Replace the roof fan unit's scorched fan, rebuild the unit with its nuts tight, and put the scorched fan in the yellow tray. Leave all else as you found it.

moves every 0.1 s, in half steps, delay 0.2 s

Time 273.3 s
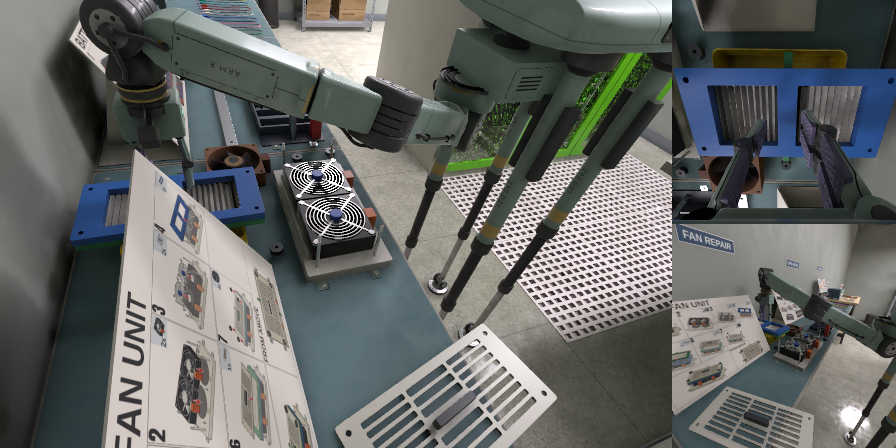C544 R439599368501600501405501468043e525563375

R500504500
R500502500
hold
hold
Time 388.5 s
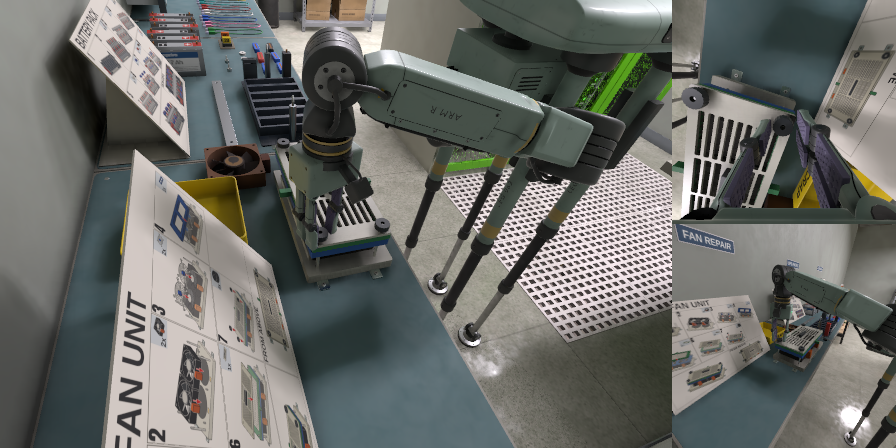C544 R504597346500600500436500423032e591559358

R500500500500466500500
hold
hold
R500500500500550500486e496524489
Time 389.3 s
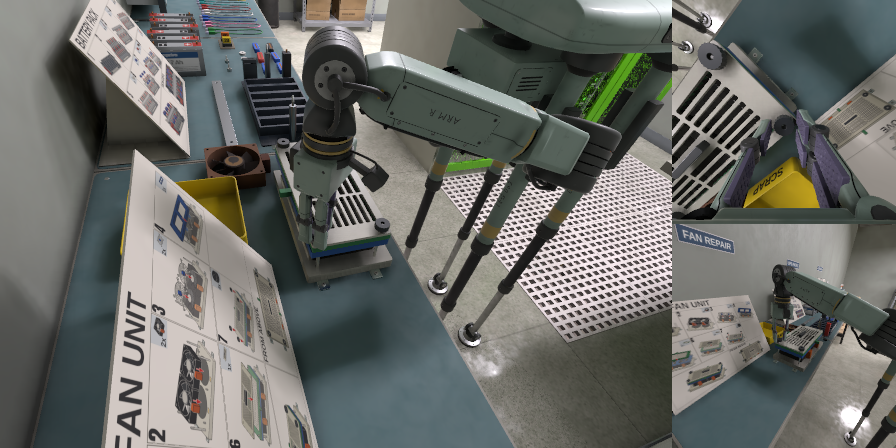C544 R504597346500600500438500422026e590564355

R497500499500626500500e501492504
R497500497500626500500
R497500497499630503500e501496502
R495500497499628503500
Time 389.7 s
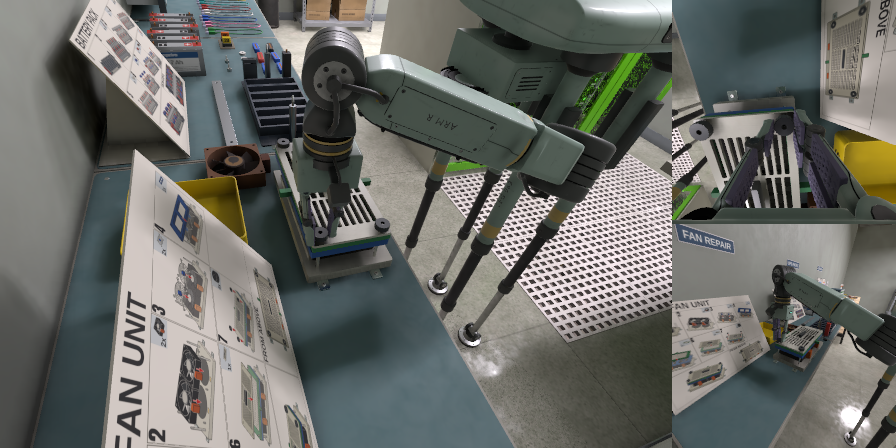C544 R505597346501600500400501498024e589564355

R496500499501626502500e503492503
R496500499501628502500
R494500500501628502500e501496502
R494500502501628502500e500500500
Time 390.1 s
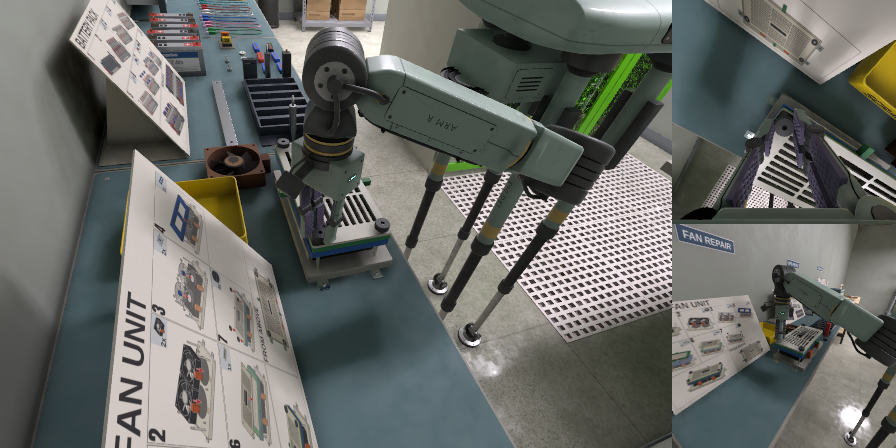C544 R505597346501600500436500577024e590564355

R494500502501628502500e501494502
R494500502501628502500e500500500
R496500501501626502500e499504498
R497500503501628502500e502502499
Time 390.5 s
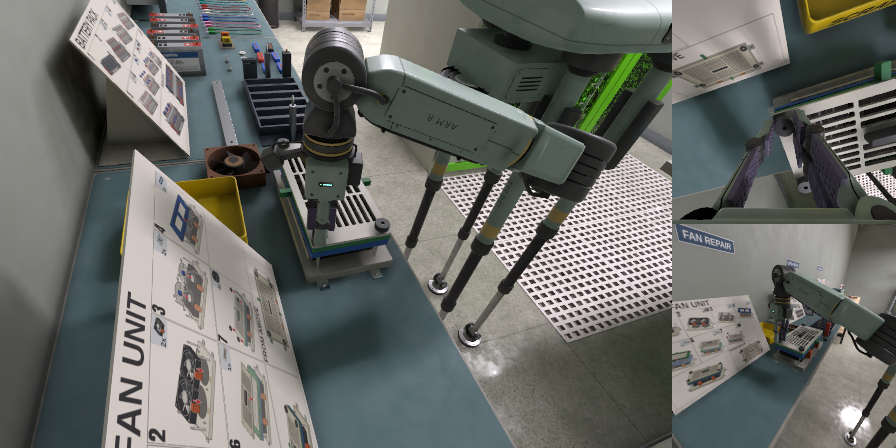C544 R505597346501600500520500598023e590564355

R497500503501630502500e500500500
R497500503500626500500e501496502
R497500503500626500500
R497500503500626500500e500498500
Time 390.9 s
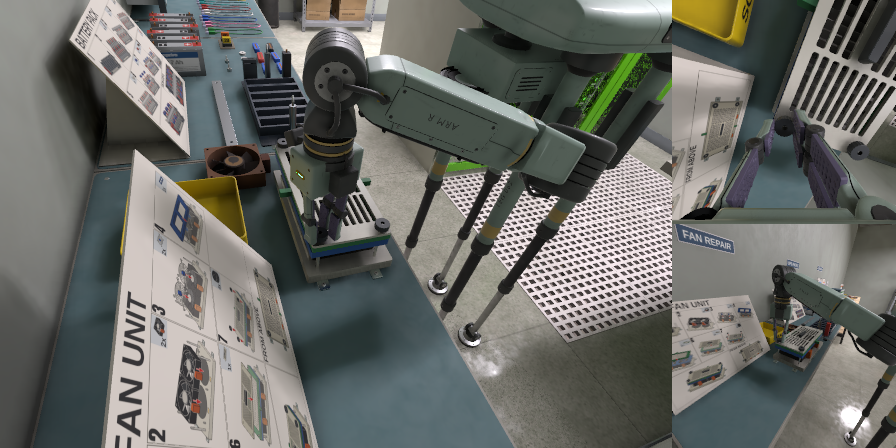C544 R505597346500600500589500545023e590564355

R497502503502628499500e498500501
R499502503500626500500e501490504
R499502503500628500500e497504499
R498502501500628500500
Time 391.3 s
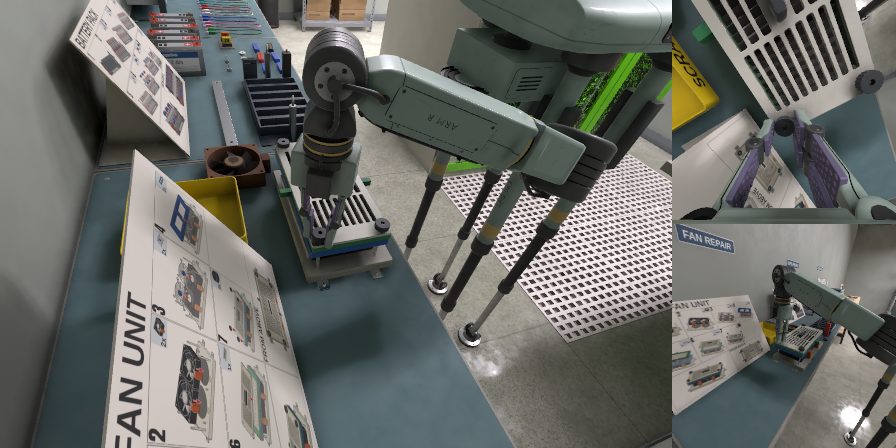C544 R504597346500600500592500460023e590564355

R498502501500620500500
R498502501500576500500
R498500501500534500500
hold
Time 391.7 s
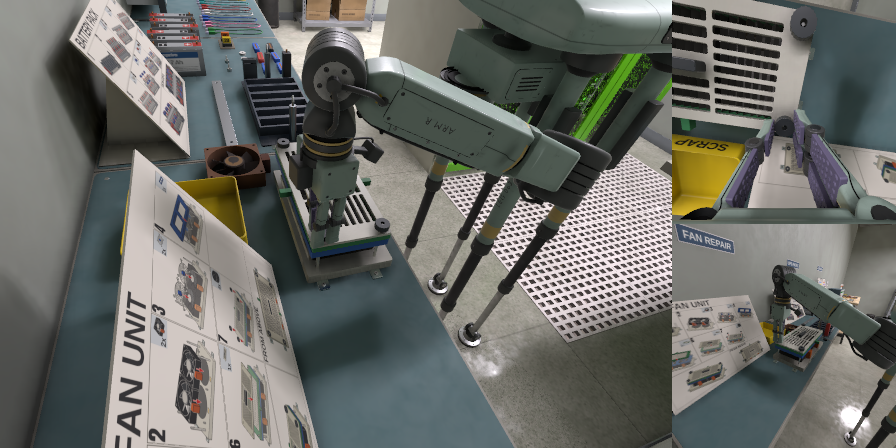C544 R504597346500600500531500405023e588569354

hold
R498500501500448500510
R498500501500400500508e510470511
R498500501500372500500
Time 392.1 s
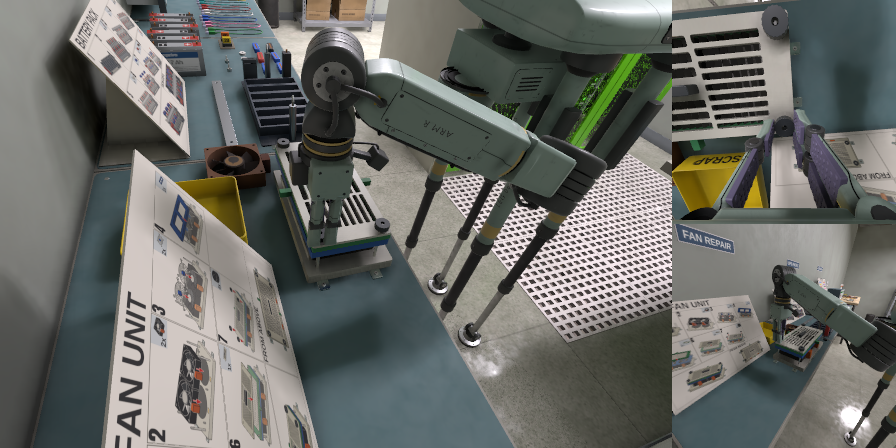C544 R504597346500600500526500403023e588568354

R501500497500374500500
R501500497501374502500
R500500500501374502500e508478510
R500500500500372500500e504484507
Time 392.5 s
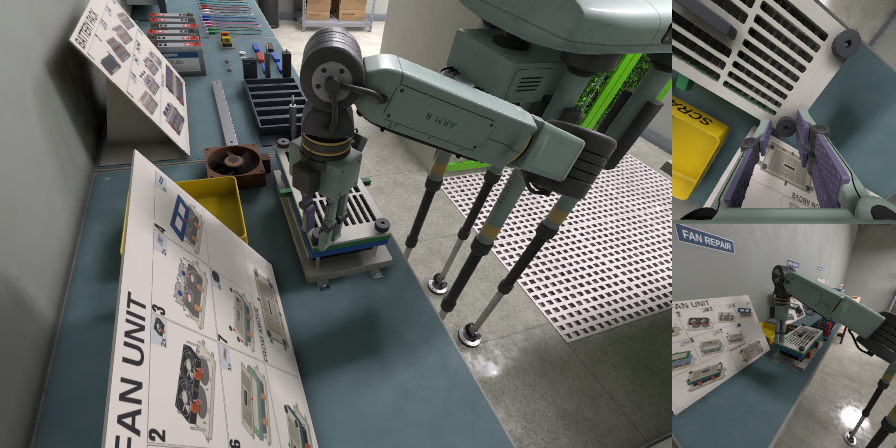C544 R504597346500600500590500457032e591561357

R500500500500376500500e499502498
R500500500500374500500e500498500
R500500500500372500500e499506498
R500500500500372500500
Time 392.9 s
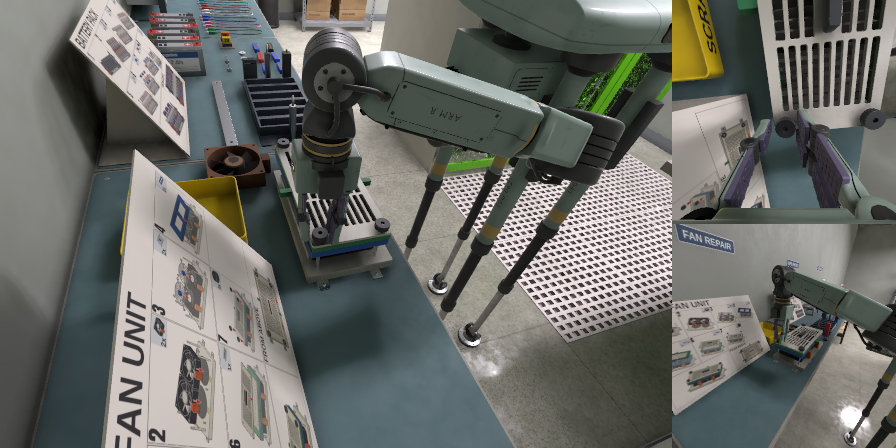C544 R504597346500600500590500544032e591559357

R500500500500374500500e499504498
R500498500500374500500e500498500
R500500500500372500500e499508496
R500500500500372500500
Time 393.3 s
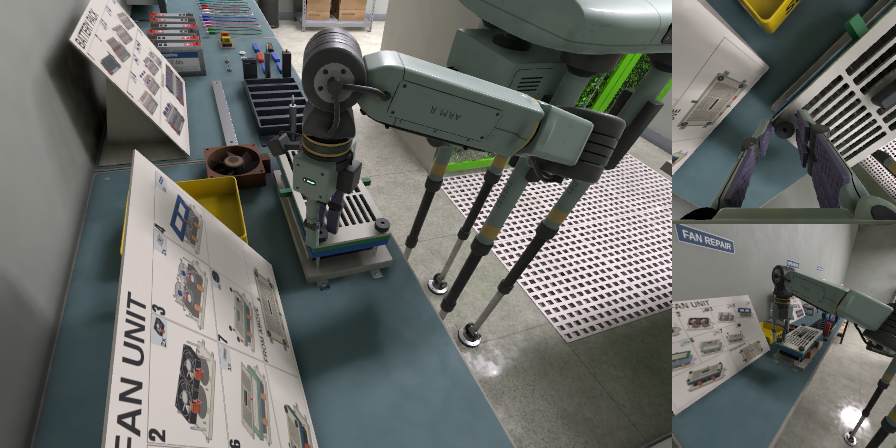C544 R504597346500600500523500597032e591559357

R500500500500372500500e499504498
R500500500500374500500e500498500
R500502500500372500500e499508496
R500500500500372500500e503500501
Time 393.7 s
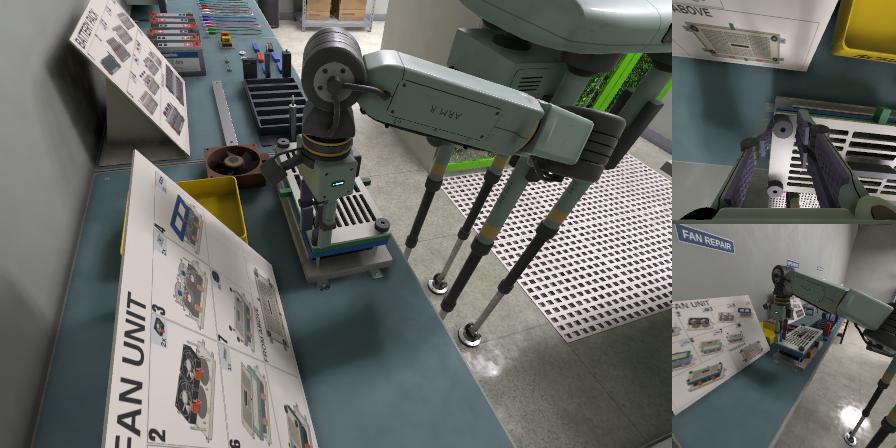C544 R504597346500600500438500579032e591559358

R500500500500376500500e499506498
R500498500500372500500e503498501
R500500500500372500500e502502499
R500500500500372500500e503498501
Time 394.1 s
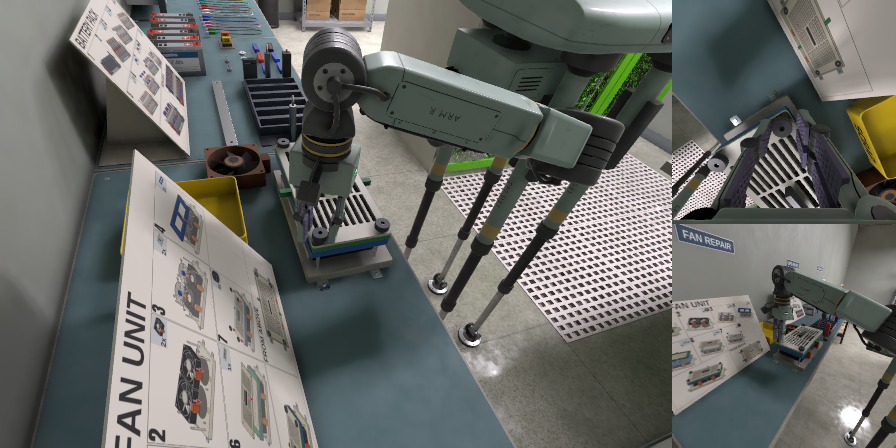C544 R504597346500600500400500502032e591559357

R500500500500376500500e500502500
R500500500500372500500e501496502
R500500500500382500500e503494503
R500500500500422500500
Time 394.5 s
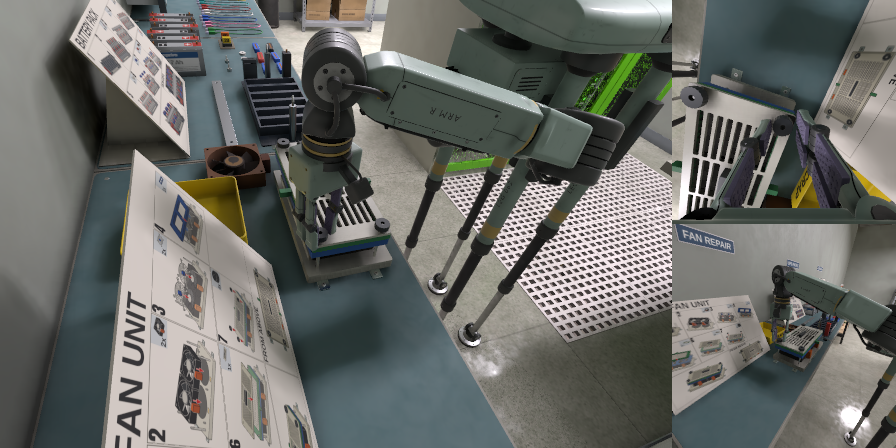C544 R504597346500600500436500423032e591559358

hold
R500500500
hold
R500500500500508500487
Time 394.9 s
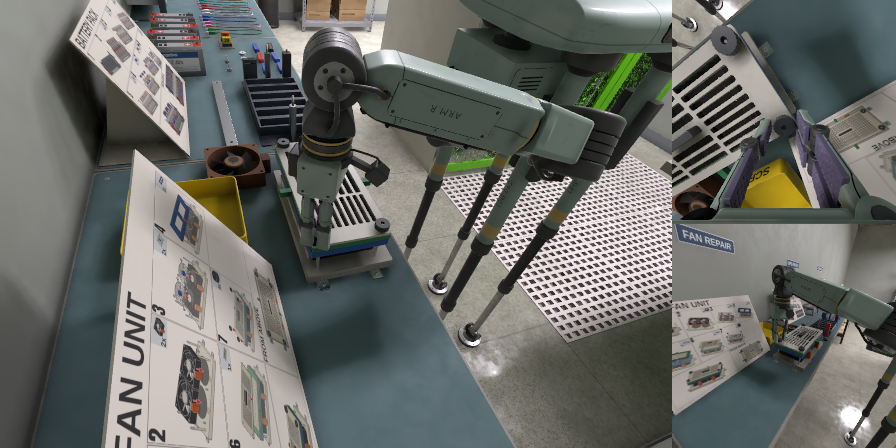C544 R504597346500600500477500403032e591558358

R500500500500548500500
R500500500500596500500
R500500500500622500500
R499500498500626500500e494526489
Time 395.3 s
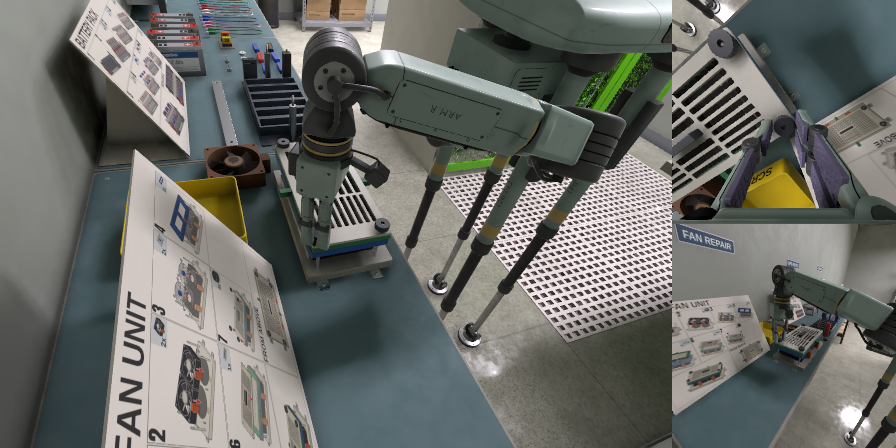C544 R504597346500600500456500410024e591560357

R499500498500628500500e496512495
R499500496500630500500e499510496
R497500497501630502500e499504498
R497500497501628502500e500500500
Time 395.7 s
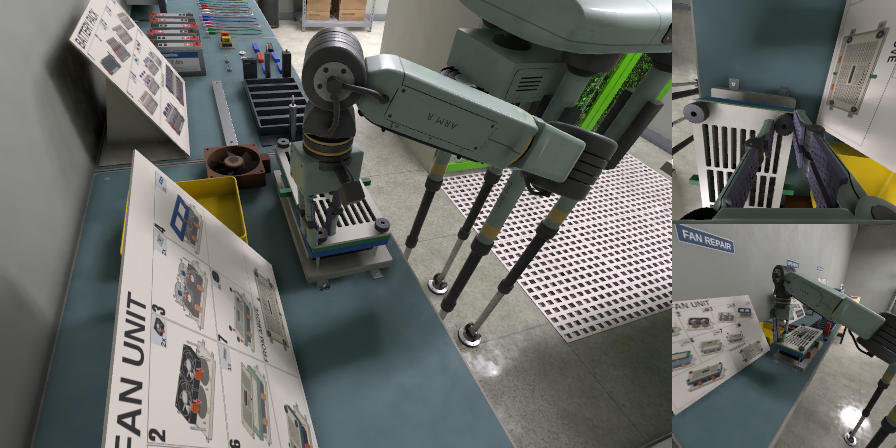C544 R505597346501600500403501477024e590564355

R495500497499628503500e501494502
R495500497499626503500
R496500499499626503500e500498500
R494500500499628503500e500500500
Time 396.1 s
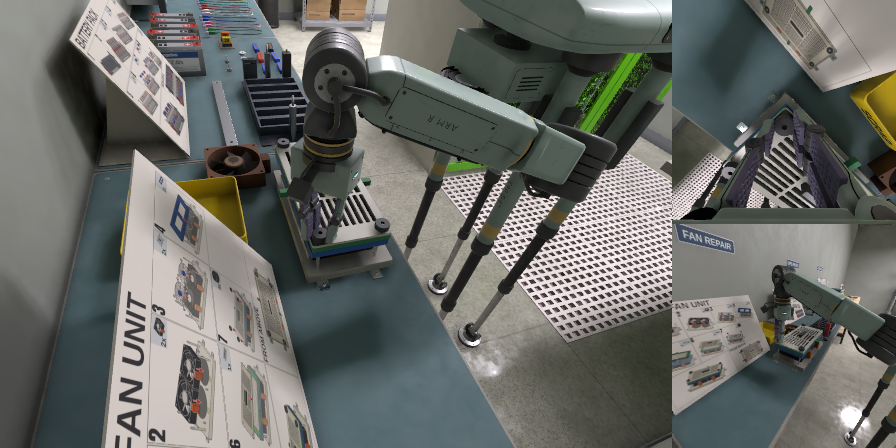C544 R505597346501600500421500561023e590565355

R494500500501628502500e501490504
R494500502501630502500
R494500502501628502500e501498502
R494500502501628502500e500502500
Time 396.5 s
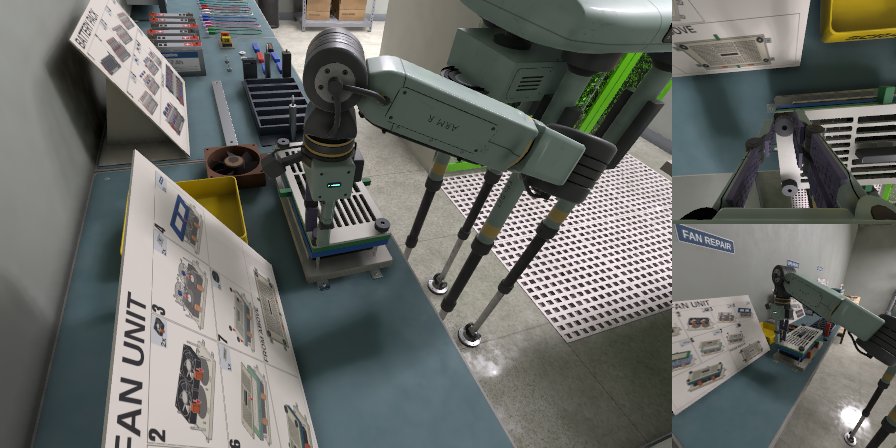C544 R505597346501600500498500600023e590564355

R494500502501628502500e501492504
R497500503500628500500e499504498
R497500503500628500500e497502499
R497500503500628500500e500500500
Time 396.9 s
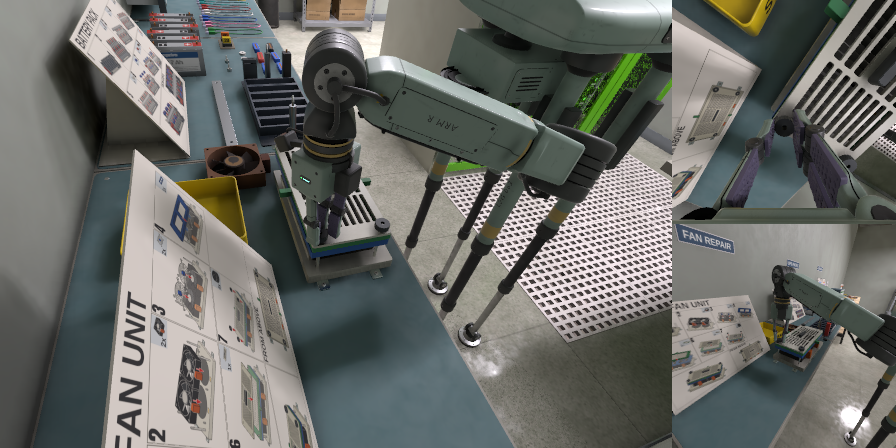C544 R505597346500600500576500565023e590564355

R497500503501628502500e501496502
R497500503503628501500e500498500
R497500503502628499500e497508497
R499500503500630500500e500500500
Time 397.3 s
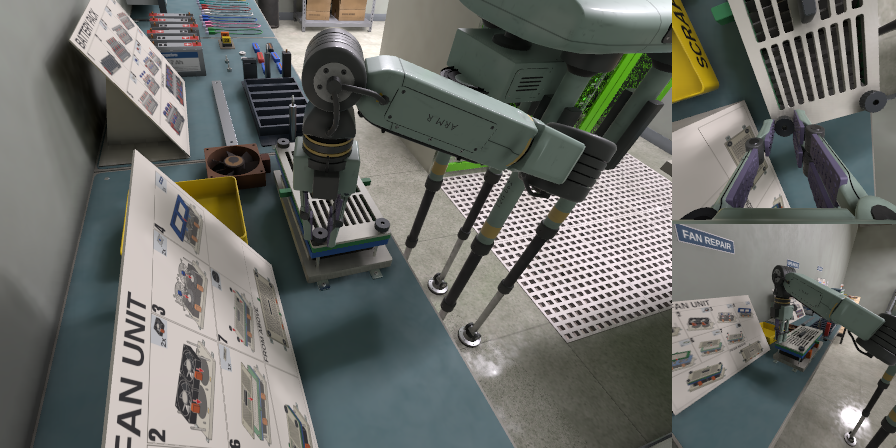C544 R505597346500600500598500482023e590564355

R499500503500628500500
R498500501500622500500e496518493
R498500501500576500500
R498500501501530502500
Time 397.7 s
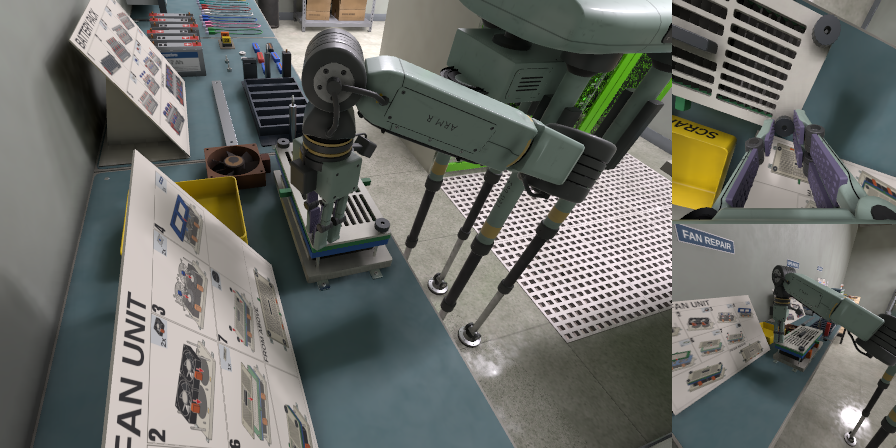C544 R504598346500600500546500411023e589566354

hold
hold
R498500501500450500510
R498500501500400500509
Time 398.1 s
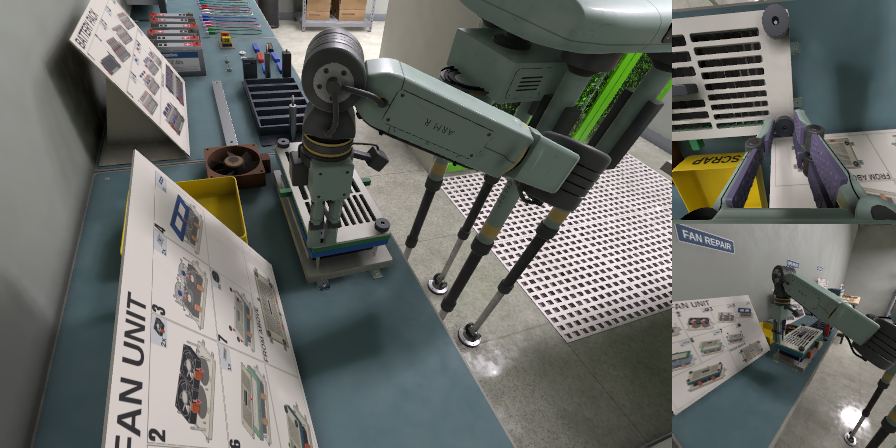C544 R504598346500600500524500403023e589567354

R500500500500376500500
R500500500501374502500e512460517
R500500500500372500500e509470514
R502500499500372500500e504486507
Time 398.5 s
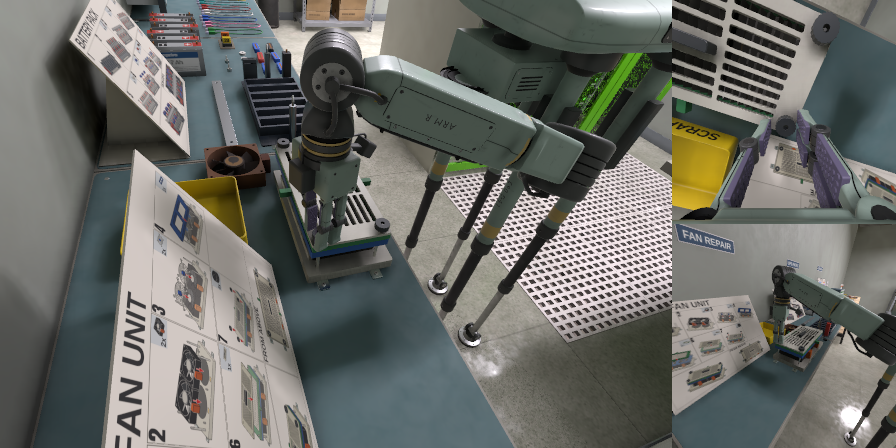C544 R504598346500600500579500438032e590561357

R500500500500372500500e503498501
R500500500500372500500e500500500
R500500500500374500500e500500500
R500500500500372500500e500500500
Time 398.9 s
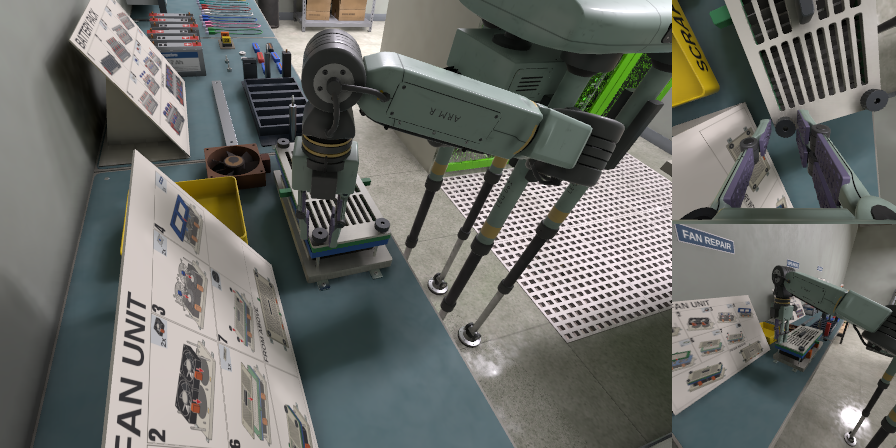C544 R504598346500600500598500522032e591559358

R500500500500372500500e502502499
R500500500500372500500e500500500
R500500500500372500500e501506497
R500500500500374500500e503500501
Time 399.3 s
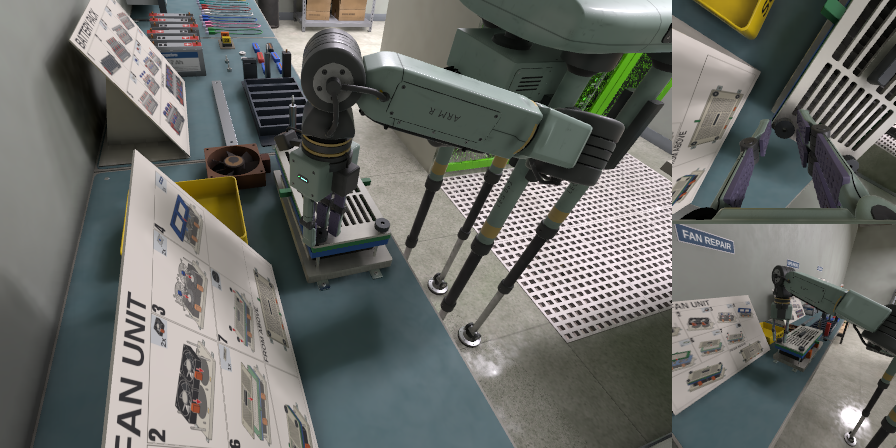C544 R504598346500600500543500590032e591559358

R500500500500374500500e502504499
R500500500500374500500e503498501
R500500500500374500500e501504497
R500500500500374500500e503496501
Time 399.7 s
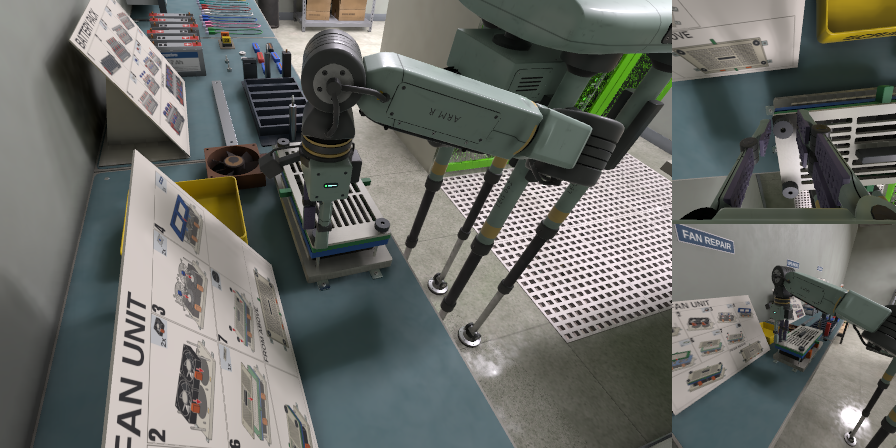C544 R504598346500600500457500590032e591559357

R500500500500372500500e500502500
R500500500500372500500e501496502
R500500500500374500500e499504498
R500498500500372500500e501496502
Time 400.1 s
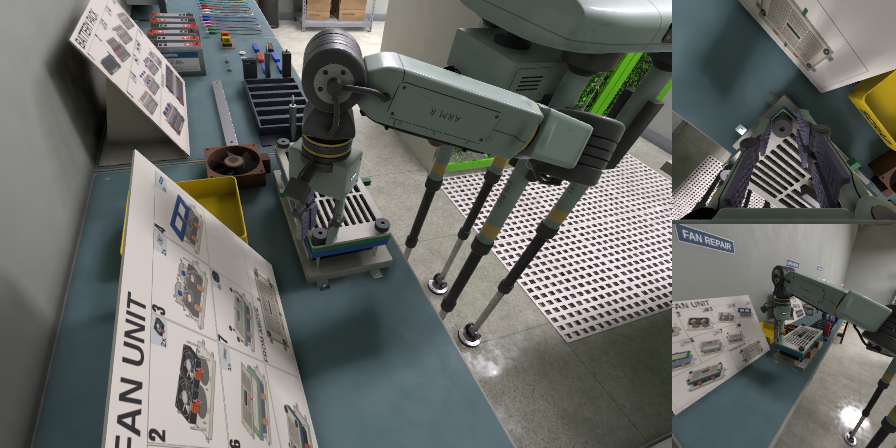C544 R504598346500600500403500524032e591559357

R500500500500372500500e500502500
R500500500500374500500e501498502
R500500500500372500500e501496502
R500500500500382500500e501496502
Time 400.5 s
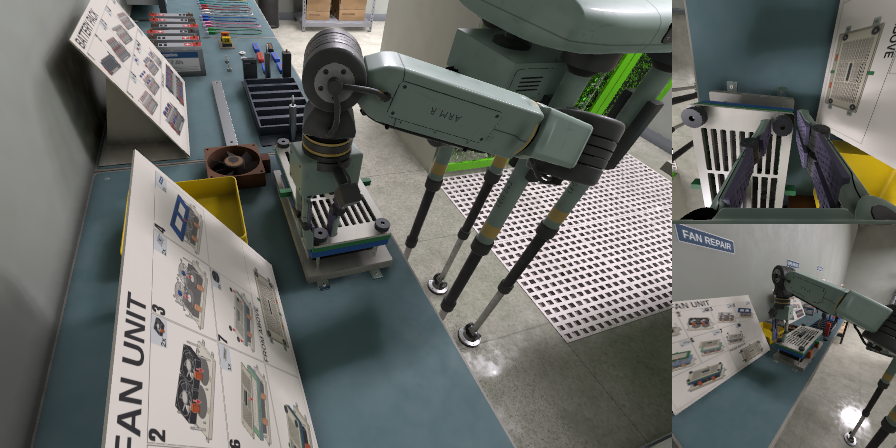C544 R504598346500600500421500439032e591559358

R500500500500422500500
hold
hold
hold
